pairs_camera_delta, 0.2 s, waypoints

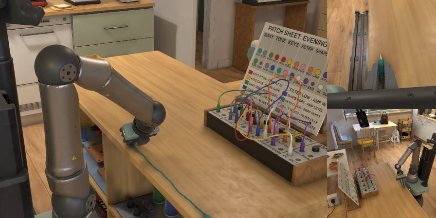R -107 105 1458, -34 41 85, 88 -18 44, 10. Base. Camera 677, 0 -92 -39

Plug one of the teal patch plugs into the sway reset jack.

position x=-1 y=-1 z=-1 rotation rx=-0.3 ry=+0.0 rz=+0.1 grip=-10 | base forward=+0 left=+0 turn_left=+0.0
